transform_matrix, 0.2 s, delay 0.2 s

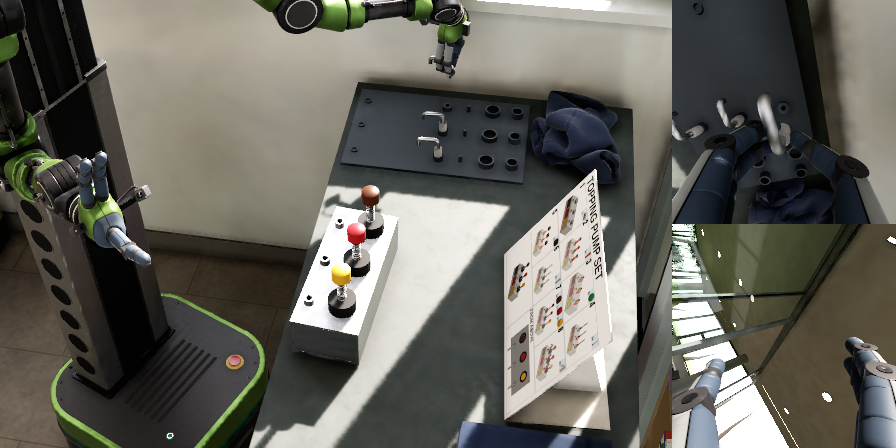R 490 -374 630, 68 -24 70, -65 24 72, 126, tips 0 -75 146, 12 74 147, -12 74 147. L 427 748 141, 0 0 -100, -3 100 0, 9, tips 0 14 145, 12 -12 146, -12 -12 146. Base. Camera 1275 -983 1551, -40 58 -71, 84 55 -3
right matrix: 0.341 -0.652 0.677 0.490 0.940 0.240 -0.242 -0.374 -0.005 0.719 0.695 0.630; gripper: 0.126; thumb: 0.000 -0.075 0.146; index: 0.012 0.074 0.147; middle: -0.012 0.074 0.147
left matrix: -1.000 -0.030 0.002 0.427 -0.030 1.000 -0.001 0.748 -0.002 -0.001 -1.000 0.141; gripper: 0.009; thumb: 0.000 0.014 0.145; index: 0.012 -0.012 0.146; middle: -0.012 -0.012 0.146
base: 0.000 0.000 0.000

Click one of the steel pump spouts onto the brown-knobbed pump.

right matrix: 0.340 -0.652 0.678 0.491 0.940 0.239 -0.242 -0.373 -0.004 0.720 0.694 0.631
left matrix: -0.999 -0.053 0.000 0.428 -0.053 0.999 -0.002 0.732 0.000 -0.002 -1.000 0.152; gripper: 0.000; thumb: 0.000 0.003 0.140; index: 0.012 -0.002 0.142; middle: -0.012 -0.002 0.142
